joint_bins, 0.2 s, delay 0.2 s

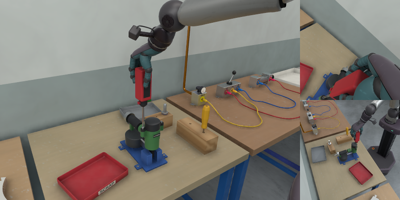R joints 8 18 7 87 -18 40 28, 623 -46 1200, 2 1 -100, 94 -34 1, 36, tips 15 21 124, 21 72 126, 4 72 125, -12 71 122, -27 68 109. Torso joints 749. Camera 234 522 1455, 48 -77 -42, -84 -53 2

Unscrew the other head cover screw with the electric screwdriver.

128 127 129 125 129 132 126 55 128 128 128 128 128 128 128 128 128 128 128 128 128 128 128 128
